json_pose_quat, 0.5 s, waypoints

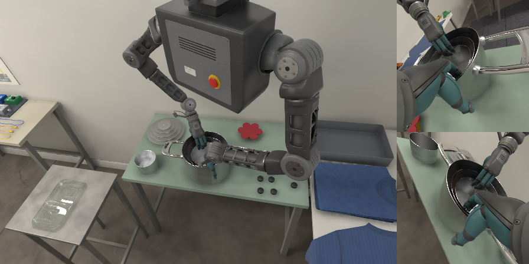R -43 50 118, -8 -15 -99, 46 87 -17, 77, tips 15 0 124, 21 90 126, 5 93 126, -12 90 122. L 53 247 108, 3 8 -100, 37 92 9, 76, tips 15 0 125, 21 -89 126, 4 -93 125, -13 -89 121. Base. Camera -562 -513 1171, 45 54 -71, 68 -72 -11
{"right": {"position": [-0.043, 0.050, 0.118], "rotation": [0.020, -0.240, -0.967, 0.081], "gripper": 0.077, "thumb": [0.015, 0.000, 0.124], "index": [0.021, 0.090, 0.126], "middle": [0.005, 0.093, 0.126], "ring": [-0.012, 0.090, 0.122]}, "left": {"position": [0.053, 0.247, 0.108], "rotation": [0.006, 0.190, 0.981, 0.044], "gripper": 0.076, "thumb": [0.015, 0.000, 0.125], "index": [0.021, -0.089, 0.126], "middle": [0.004, -0.093, 0.125], "ring": [-0.013, -0.089, 0.121]}, "base": [0.000, 0.000, 0.000]}

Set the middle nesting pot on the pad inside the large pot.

{"right": {"position": [-0.042, 0.054, 0.118], "rotation": [0.021, -0.240, -0.967, 0.083], "middle": [0.004, 0.094, 0.126], "ring": [-0.012, 0.094, 0.122]}, "left": {"position": [0.052, 0.243, 0.108], "gripper": 0.078, "index": [0.021, -0.093, 0.125], "ring": [-0.013, -0.091, 0.122]}}
